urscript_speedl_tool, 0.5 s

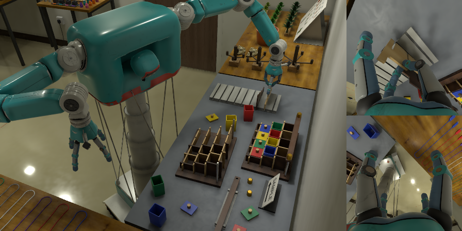R -306 715 726, -2 100 0, -91 -1 42, 126, tips 0 -73 123, 72 0 123, 0 72 123, -72 0 123. L 465 949 1412, -2 100 1, 91 2 -40, 0, tips 0 4 121, 81 0 119, 0 -7 122, -80 0 120. Base. Camera 1045, -3 62 78, 100 5 0

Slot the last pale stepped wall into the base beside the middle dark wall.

speedl(in_tool([0.000, 0.000, 0.000, 0.00, 0.00, 0.00]), a=5) # right
rq_move(0) # right
set_thumb([0.000, 0.000, 0.000]) # right
set_index([0.000, 0.000, 0.000]) # right
set_middle([0.000, 0.000, 0.000]) # right
set_ring([0.000, 0.000, 0.000]) # right
speedl(in_tool([-0.078, -0.021, -0.157, 0.01, -0.01, 0.24]), a=5) # left
rq_move(255) # left
set_thumb([0.000, 0.000, 0.000]) # left
set_index([-0.006, 0.000, 0.002]) # left
set_middle([0.000, 0.000, 0.000]) # left
set_ring([0.000, 0.000, 0.000]) # left
set_base([0.000, 0.000, 0.000])
